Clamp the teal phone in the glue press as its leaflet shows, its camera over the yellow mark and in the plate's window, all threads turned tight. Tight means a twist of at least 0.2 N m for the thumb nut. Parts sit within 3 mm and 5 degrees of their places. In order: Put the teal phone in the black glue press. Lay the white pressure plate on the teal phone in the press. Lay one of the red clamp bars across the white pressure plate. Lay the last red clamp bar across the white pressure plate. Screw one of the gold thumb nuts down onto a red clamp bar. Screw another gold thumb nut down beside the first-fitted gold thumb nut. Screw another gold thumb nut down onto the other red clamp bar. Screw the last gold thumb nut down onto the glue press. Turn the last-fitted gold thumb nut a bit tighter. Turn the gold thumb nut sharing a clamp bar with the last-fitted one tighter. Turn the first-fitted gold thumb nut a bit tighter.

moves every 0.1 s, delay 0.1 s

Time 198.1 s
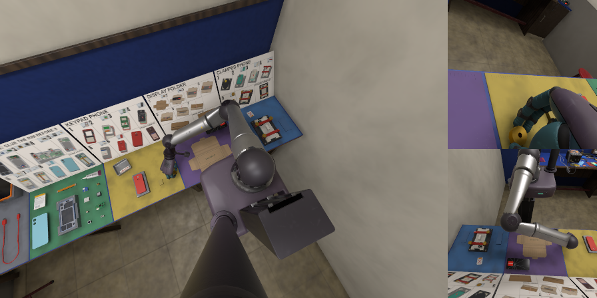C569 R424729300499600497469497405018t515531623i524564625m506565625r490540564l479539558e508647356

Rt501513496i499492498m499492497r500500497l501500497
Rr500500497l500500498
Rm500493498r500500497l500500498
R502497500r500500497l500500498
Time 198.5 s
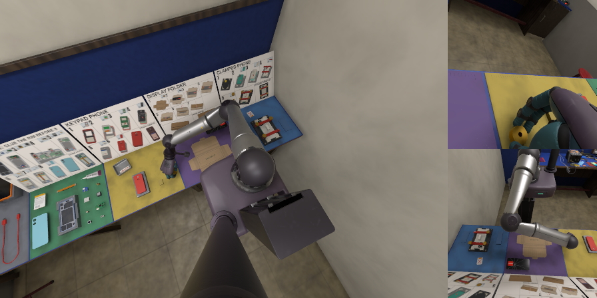C569 R424729300499600497469497405017t515532623i524564625m505563624r490540561l479539554e508647356

R502494500
R504487501500499500500r500501498l500501498
R507479503500498500500
R515472508500495500500
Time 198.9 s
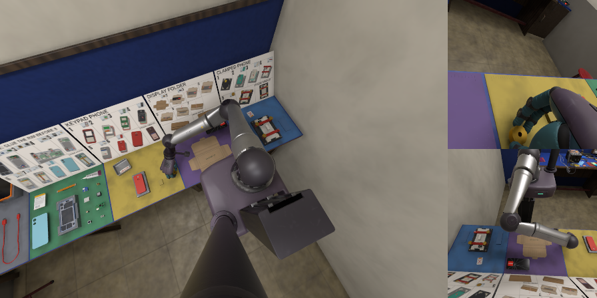C569 R424726301499600497469497405017t515532623i524564625m506564625r490540558l479540552e508645357

R525467514500493500500r499501499l500501499
R536467520500489500500
R547471525500486500500
R555478529500482500500i498492498r500502499l500501500e542484508
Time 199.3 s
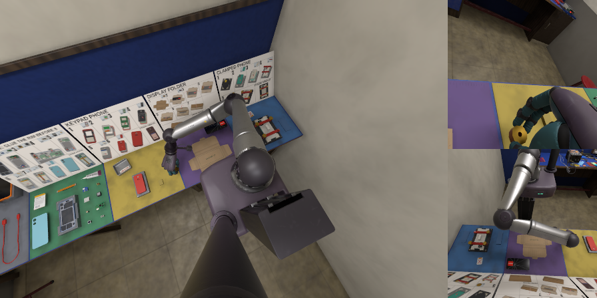C569 R433716305499600497478497403017t515532623i524564625m506564625r490541557l478541551e518638361

R562484531499480499500
R566488532499478499500
R568491533500478499500
R569492533500477499500e544481499
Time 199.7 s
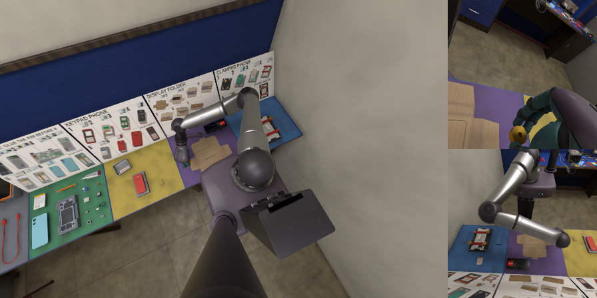C569 R453710316500600497501497400017t515531623i524564625m506564625r490543556l478542551e533632362

R569493533500477499500e543480497
R569493533500477499500e541479495
R569493534500477499500e540476494
R570494533500477499500e539475492
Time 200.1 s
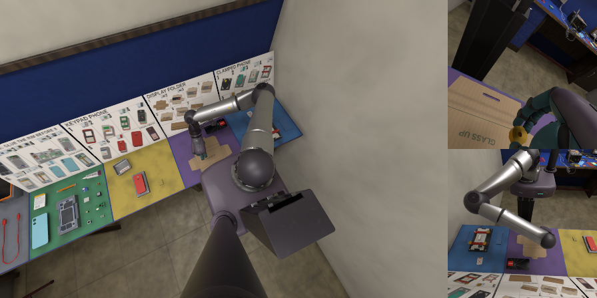C569 R475708327500600497527497404017t515531623i524564625m506564625r490543556l478542551e548625361

R570495532500477499500e537476490
R570496531500477499500e537475488
R571498530500477499500e534473487
R572501528500476499500e534473485
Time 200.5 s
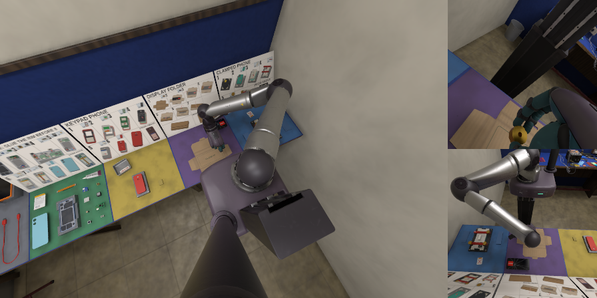C569 R499706338501600497551497414017t515531623i524564625m506564625r490543556l478542551e561617357

R572503526500476499500e534475483
R572504525500476499500e533476481
R572504525500476499500e530477480
R573504525501476499500e529475478
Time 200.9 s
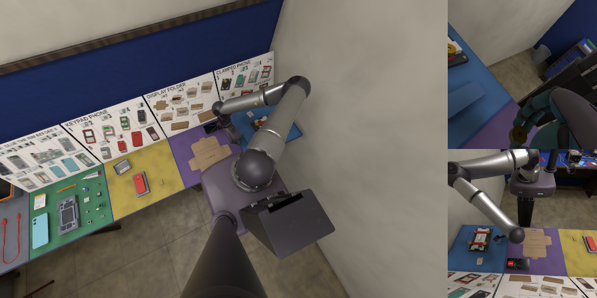C569 R523707347502600497572497431017t515531623i524564625m506564625r490543556l478542551e572608350

R573504525501476499500t500513497e527475477
R573504525501476499500e526473476
R573504525500476499500e525474475
R573504525500476499500e522477475
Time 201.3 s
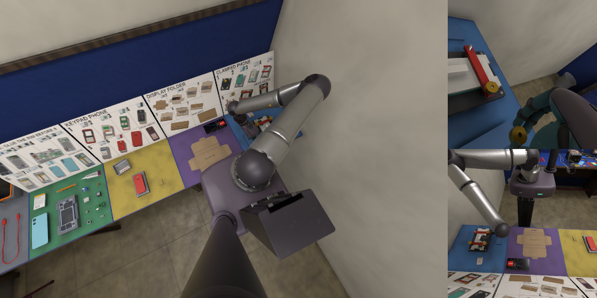C569 R550709357503600499590497457017t514531624i524563625m506564625r490543556l478542551e582600342

R573504525500476499500e522479473
R572504524501476499500e520481473
R571504524501477499500e519483473
R564505521501479499500e516488477
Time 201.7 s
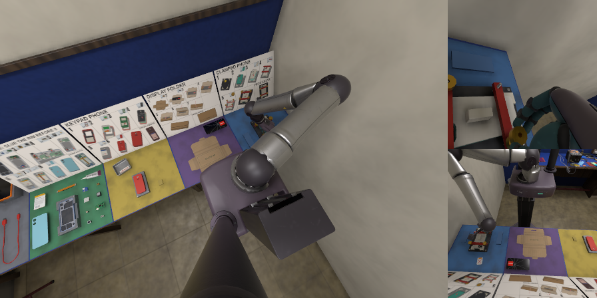C569 R571710364503600499598497479017t514531624i524563625m506564625r490543556l478542551e589593333

R554506519501483500500e513493481
R539506514501487500500e509497487
R524506509e505502494
R511504504500496499500
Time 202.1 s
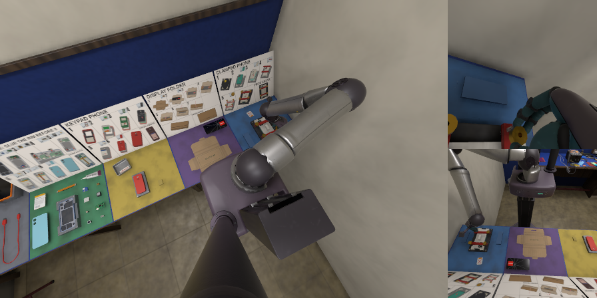C569 R588713370503600500600497498017t514531624i524563625m506564625r490543556l478542551e592591328

R504502501t502513496
hold
hold
R499499499501500500500
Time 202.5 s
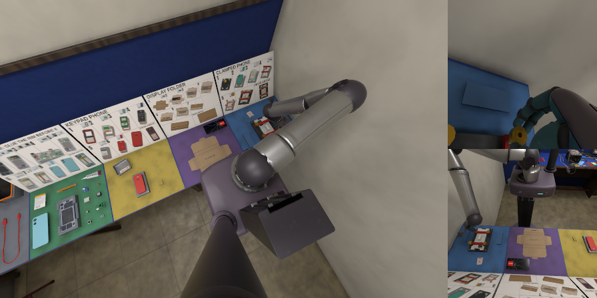C569 R590714371504600500600496500017t514531624i524563625m506564625r490543556l478542551e592592328

hold
hold
R500501498
R499502497
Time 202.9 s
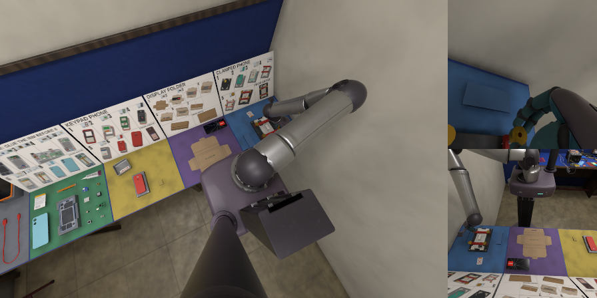C569 R590714371504600500600496500017t514531624i524563625m506564625r490543556l478542551e592592328

R499503496
R498502496
R499503497
R499503498
